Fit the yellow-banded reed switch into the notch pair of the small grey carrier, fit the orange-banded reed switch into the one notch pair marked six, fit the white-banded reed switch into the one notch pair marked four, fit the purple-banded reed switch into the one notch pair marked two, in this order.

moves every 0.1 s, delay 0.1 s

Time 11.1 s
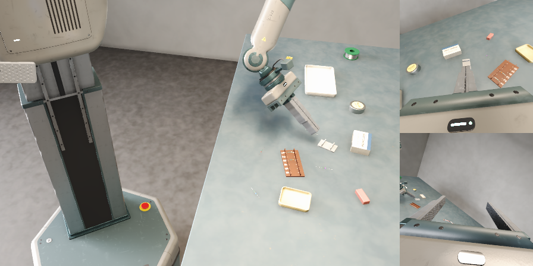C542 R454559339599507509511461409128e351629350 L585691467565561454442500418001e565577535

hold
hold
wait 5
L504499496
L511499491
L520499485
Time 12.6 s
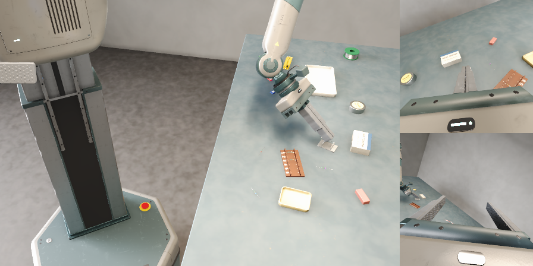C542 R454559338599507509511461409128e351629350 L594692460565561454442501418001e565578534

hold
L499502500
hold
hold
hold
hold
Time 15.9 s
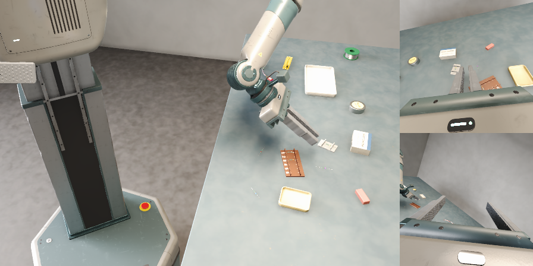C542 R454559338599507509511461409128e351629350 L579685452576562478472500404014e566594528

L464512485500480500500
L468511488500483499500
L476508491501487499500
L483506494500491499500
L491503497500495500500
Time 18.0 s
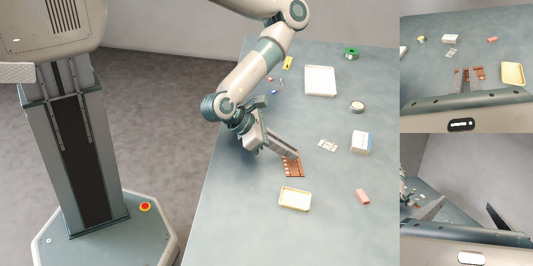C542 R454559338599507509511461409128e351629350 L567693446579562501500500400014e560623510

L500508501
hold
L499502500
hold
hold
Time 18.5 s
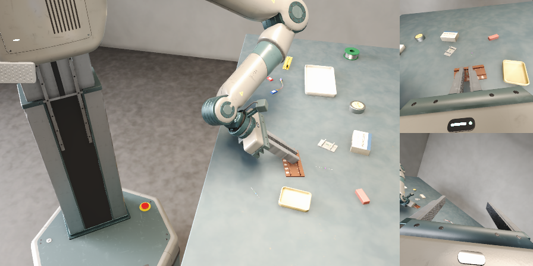C542 R454559338599507509511461409128e351629350 L567696446579562501500500400014e560624511

hold
L499499501500500500496
hold
L499499501500500500497
hold
L499499500500500500497
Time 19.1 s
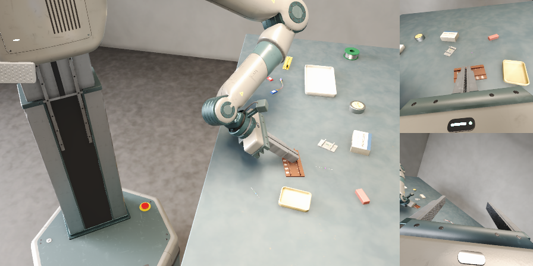C542 R454559338599507509511461409128e351629350 L567696446579562501500500400004e560624511

hold
hold
L499494501
L499489499
L499485489
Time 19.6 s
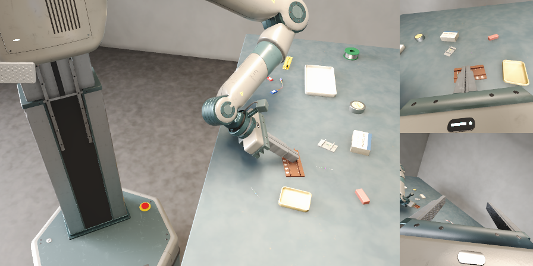C542 R454559338599507509511461409128e351629350 L567695446579562501500500400001e560624510

L499486478
L499491470
L499498469
L499505477
L499508488
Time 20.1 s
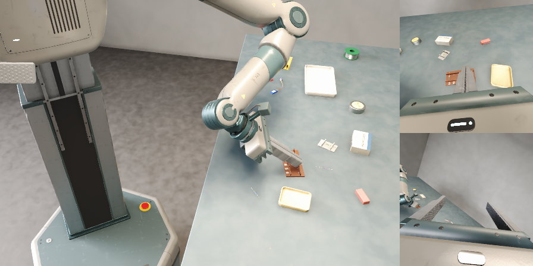C542 R454559338599507509511461409128e351629350 L567692437579562501500500400001e560626505

L499507497
hold
hold
L499499500
hold
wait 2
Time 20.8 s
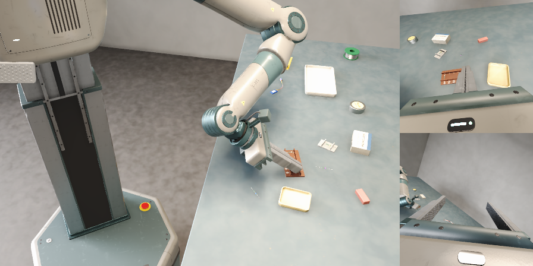C542 R454559338599507509511461409128e351629350 L567694435579562501500500400001e558628503

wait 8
L499501501
L499502500
L499503500
hold
hold
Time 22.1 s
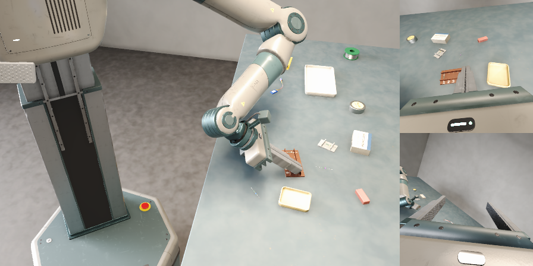C542 R454559338599507509511461409128e351629350 L567695435579562501500500400001e558628502

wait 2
L500500501
hold
L500501501
L499500501500500500513
hold
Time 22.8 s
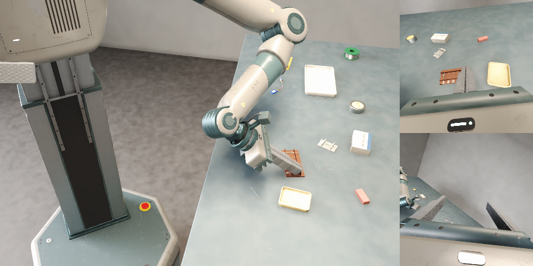C542 R454559338599507509511461409128e351629350 L567696435579562501500500400002e558629503

hold
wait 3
L499491501
L499484504
L497482518
L495486533
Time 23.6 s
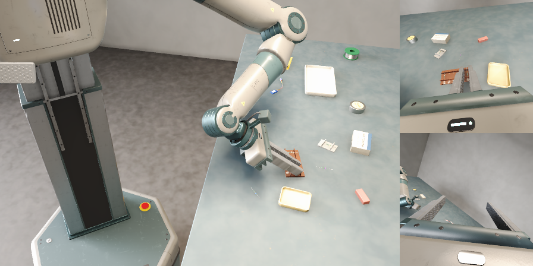C542 R454559338599507509511461409128e351629350 L567694435579562501500500400014e559628503

L493492544
L494496546
L495498537
L496499527
L497499515
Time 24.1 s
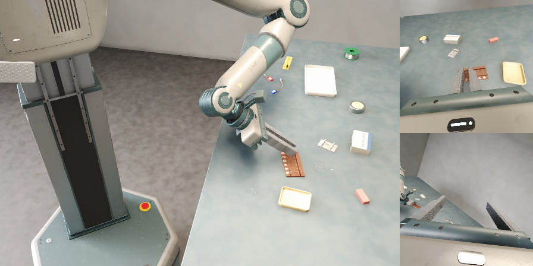C542 R454559339599507509511461409128e351629350 L565691450579562500500500400014e561621513

hold
hold
hold
L499499501
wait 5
L502503501499500499500
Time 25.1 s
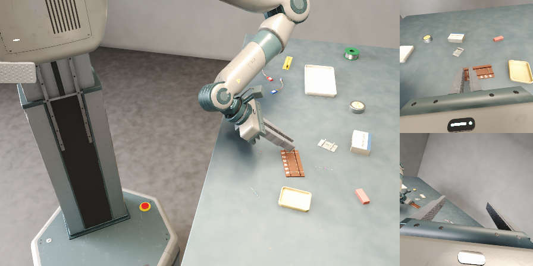C542 R454559338599507509511461409128e351629350 L565691454579562501500500400014e561619516

L506506501
L506509501
L505510501
L502509500
L500508500
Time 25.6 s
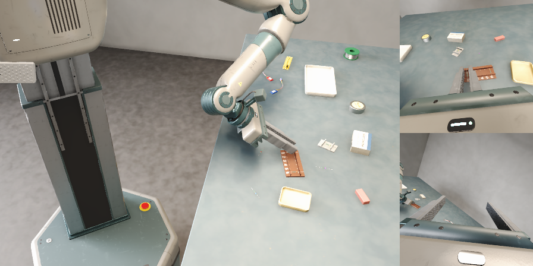C542 R454559338599507509511461409128e351629350 L567694454579561500500500400014e561619516

hold
hold
hold
hold
L499499501500500500496
hold
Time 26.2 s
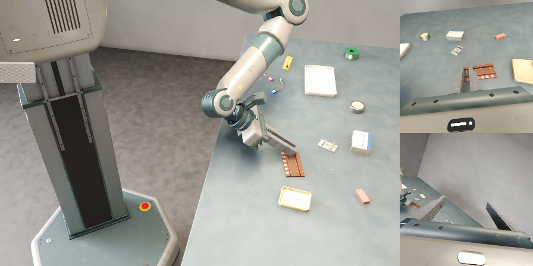C542 R454559338599507509511461409128e351629350 L567696453579561500500500400014e560620516

L499499501500500500497
L499499500500500500497
hold
L499499500500500500497
hold
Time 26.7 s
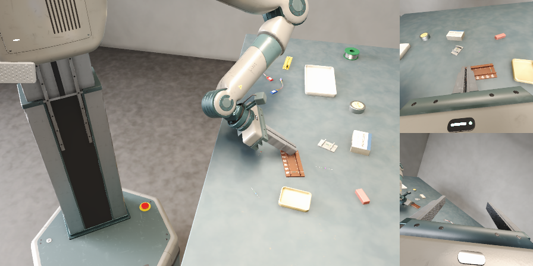C542 R454559338599507509511461409128e351629350 L567696453579561500500500400001e560620516

hold
L499494501
L499489499
L499485489e503498490
L499486478
L499492469
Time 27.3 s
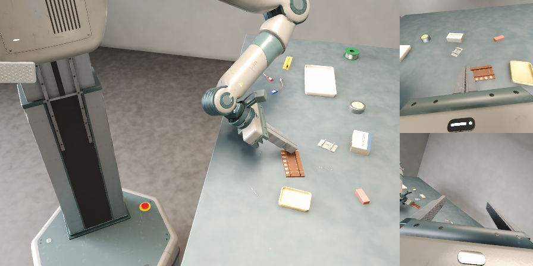C542 R454559339599507509511461409128e351629350 L567693452579561500500500400001e561619515

L500499469
L500505478
L499508488
hold
hold
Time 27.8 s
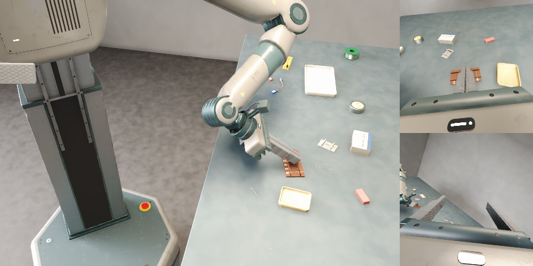C542 R454559338599507509511461409128e351629350 L567694442579561500501500400001e560624508

hold
hold
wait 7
L499500501
hold
hold
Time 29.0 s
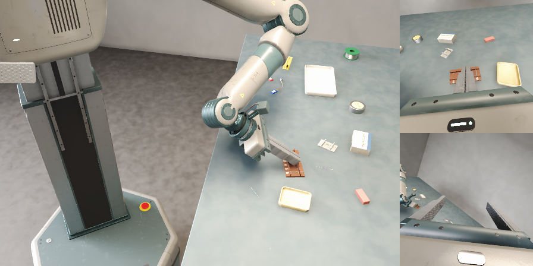C542 R454559338599507509511461409128e351629350 L567694442579561500500500400001e560625508

hold
L499500501
L499502501
hold
hold
hold
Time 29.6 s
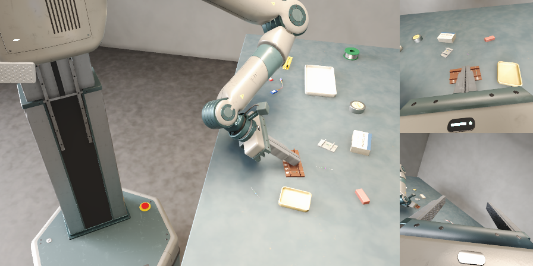C542 R454559338599507509511461409128e351629350 L567695442579561500500500400001e559625508

hold
L499500500
L499501500
hold
L499500501500500500513
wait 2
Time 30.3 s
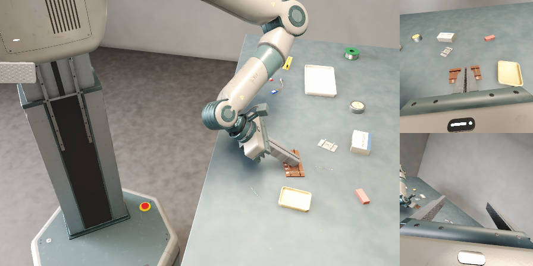C542 R454559338599507509511461409128e351629350 L567696442579561500500500400014e559625508

hold
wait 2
L499493500500500500506
L501487500500501500500
L510483499500504500500
L520485498501509500500
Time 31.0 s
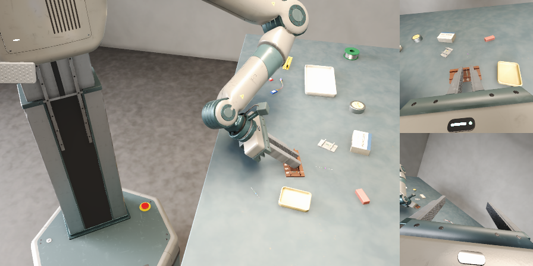C542 R454559338599507509511461409128e351629350 L567694442579562500500500400020e560625508

L530490496500513500500
L536494495500516499500
L535497496500516500500
L531498496500514500500
L523498497500511500500
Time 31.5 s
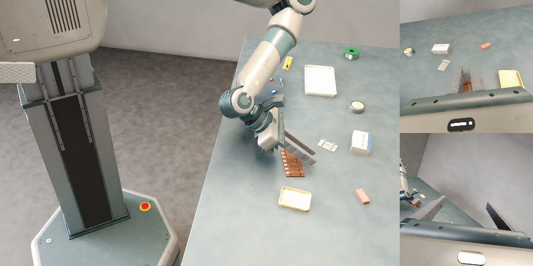C542 R454559339599507509511461409128e351629350 L579691441578561488484501401020e564612515

L515499498499508500500
L508499499
L503499500
L500498501500501500500
L499498501
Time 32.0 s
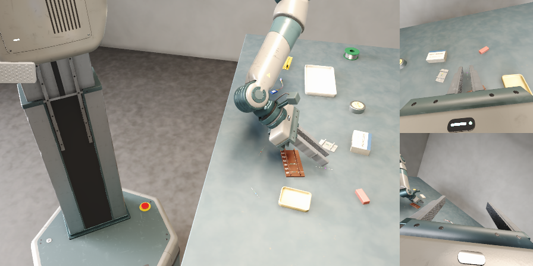C542 R454559338599507509511461409128e351629350 L585691440576561479473500404020e565605519

hold
hold
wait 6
L502504499500500500496
L505509499
L506513499
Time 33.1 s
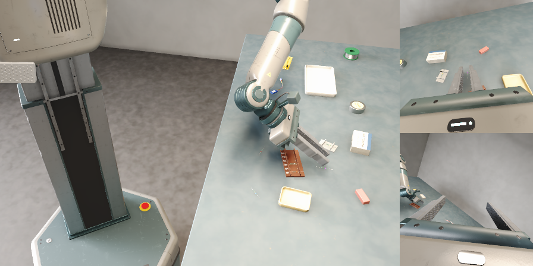C542 R454559338599507509511461409128e351629350 L586691440576561479473500404016e565605519

L505513500
L502511500
L500509500
L499505500500500500497
hold
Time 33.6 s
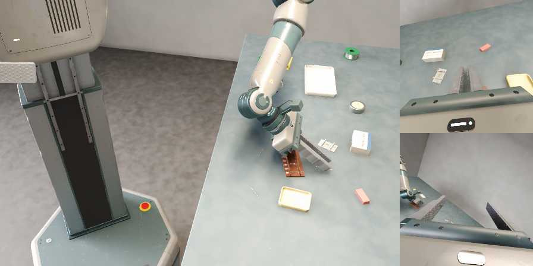C542 R454559338599507509511461409128e351629350 L588696439576562479473500404016e565608519

hold
L499499500500499500497
L499499500500499499497
L499499501500500499497
hold
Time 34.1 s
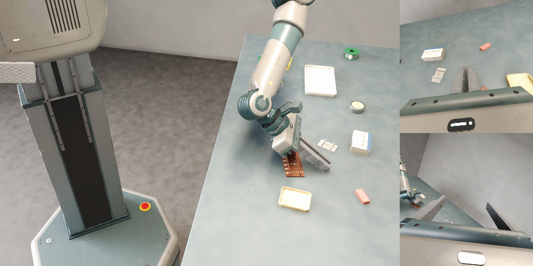C542 R454559338599507509511461409128e351629350 L588697439576562479474500404010e565609518

L499499501500500500497
hold
hold
hold
L499491500
L497484501
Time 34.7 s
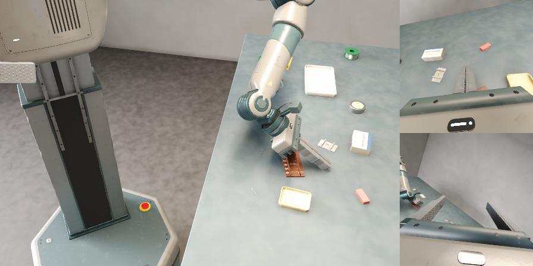C542 R454559338599507509511461409128e351629350 L588697439576561479474500404001e565609518

L487479506500496500500
L474481513500491500500
L459488521500485500500
L451495525500481500500
L453500524500482499500
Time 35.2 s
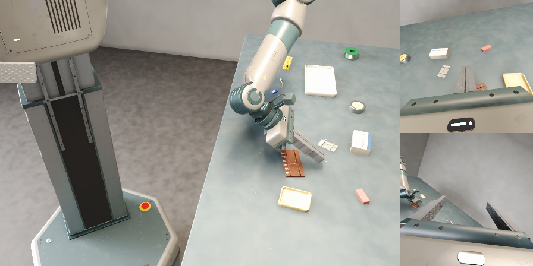C542 R454559339599507509511461409128e351629350 L581691442577562485481500402001e565609518

L460503520500485499500
L474507514500490499500
L486509508
hold
L498504501
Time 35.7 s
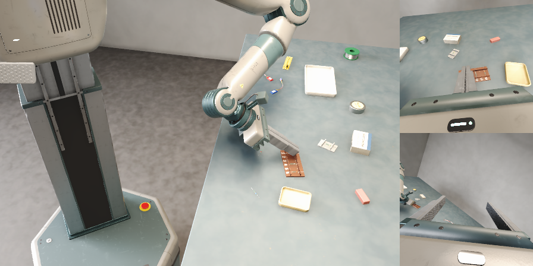C542 R454559338599507509511461409128e351629350 L567693450579561500500500400001e561621514

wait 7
L499499501
hold
hold
hold
L499498501
hold
hold
L499501501
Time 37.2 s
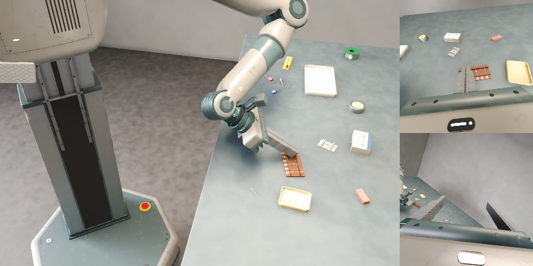C542 R454559338599507509511461409128e351629350 L567694450579561500500500400001e560622513

L499502501
hold
hold
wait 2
L499501501
L499502501
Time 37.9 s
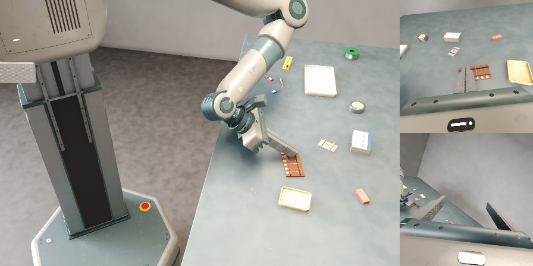C542 R454559338599507509511461409128e351629350 L567695450579561500500500400001e560622513

hold
L499500500500499500513
Le502499495
hold
hold
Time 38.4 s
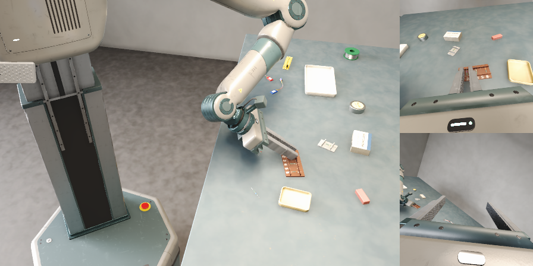C542 R454559338599507509511461409128e351629350 L567696450579561501501500400014e560622513

hold
hold
L499492501
L498487501
L499487500e499500506
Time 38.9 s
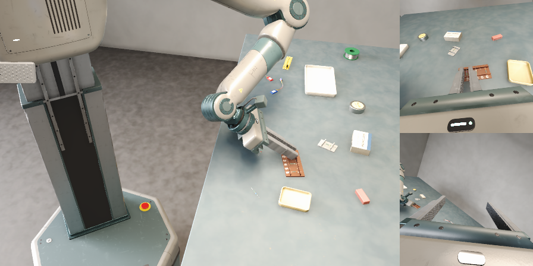C542 R454559338599507509511461409128e351629350 L567695450579561501501500400014e560622512

Le494508511
L499496501e489515515
Le486519516
Le484520517
Le482522517
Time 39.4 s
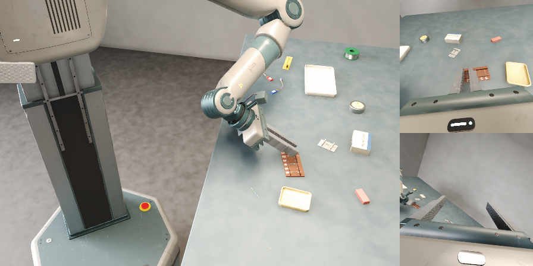C542 R454559338599507509511461409128e351629350 L567692450579562501501500400014e558624516

Le481522517
Le479523517
Le478524516
Le475525516
Le473527516
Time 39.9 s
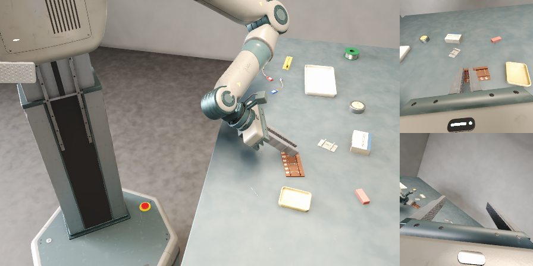C542 R454559338599507509511461409128e351629350 L567692450579562501501500400014e550633524

Le471527515
Le468529514
Le466529513
Le464530512
Le462530510
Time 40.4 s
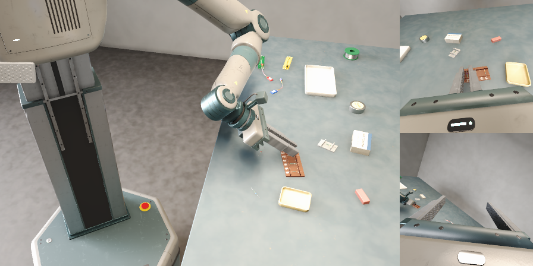C542 R454559338599507509511461409128e351629350 L567692450579562501501500400014e539643530

Le459531508
Le457531506
Le455530503
Le453530501
Le452529498
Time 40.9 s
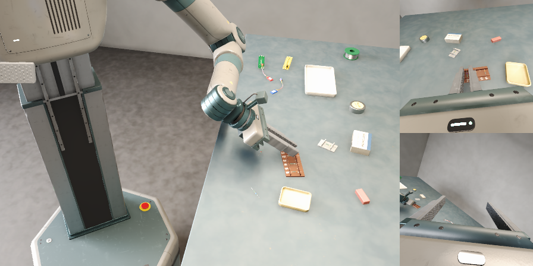C542 R454559338599507509511461409128e351629350 L567692450579562501501500400014e522655534

Le451528495
Le450527492
Le449526489
Le448525486
Le447523482
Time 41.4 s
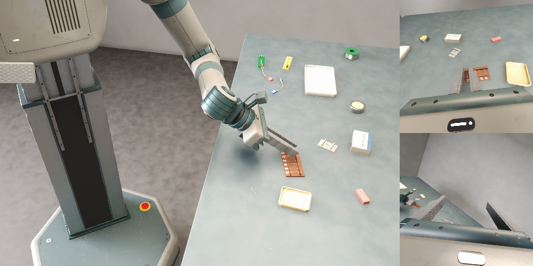C542 R454559338599507509511461409128e351629350 L567692450579562501501500400014e503667532

Le447521479
Le448519476
Le448517473
Le449515470
Le450513467
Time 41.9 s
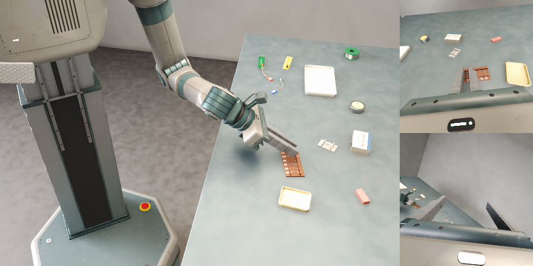C542 R454559338599507509511461409128e351629350 L567692450579562501501500400014e482675524

L497492501500500500540e459510469
L493480501500500500540e475507476
L487467501500500499540e489504482
L480458501500500499517e496503484
L477456501e498503483
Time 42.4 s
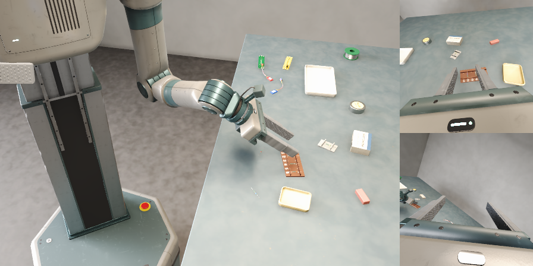C542 R454559338599507509511461409128e351629350 L564686450579562501501500400069e467679514

L477459501e499503482
L481468501e500502483
L486476501
L491485500
L495492501
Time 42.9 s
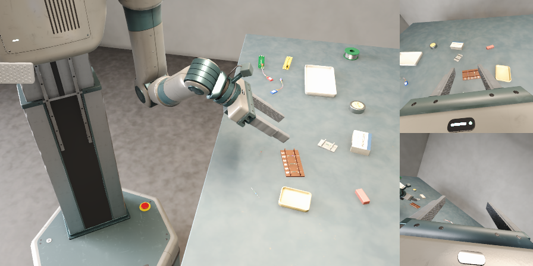C542 R454559338599507509511461409128e351629350 L556672450579561501501500400070e466680508

hold
hold
L500499501
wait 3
L501500501
hold
hold
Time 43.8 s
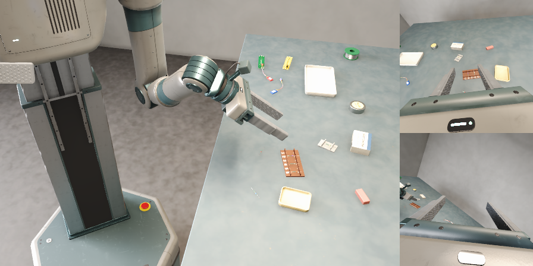C542 R454559338599507509511461409128e351629350 L556670450579561501501500400070e466680507

hold
hold
hold
hold
hold
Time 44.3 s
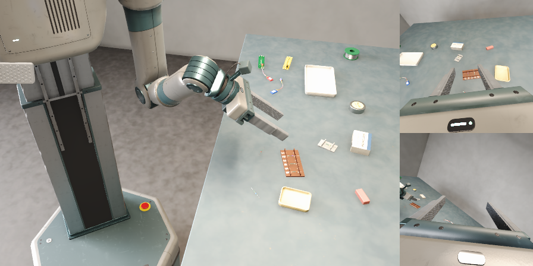C542 R454559338599507509511461409128e351629350 L556671450579561501501500400070e466680507

hold
hold
hold
hold
hold
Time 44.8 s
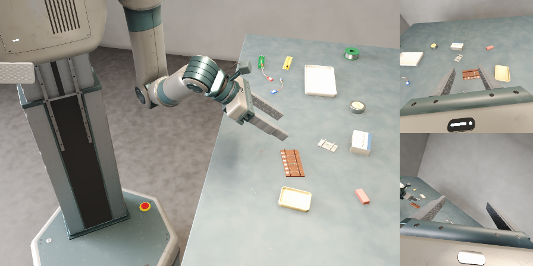C542 R454559338599507509511461409128e351629350 L556671450579561501501500400070e466680507

done
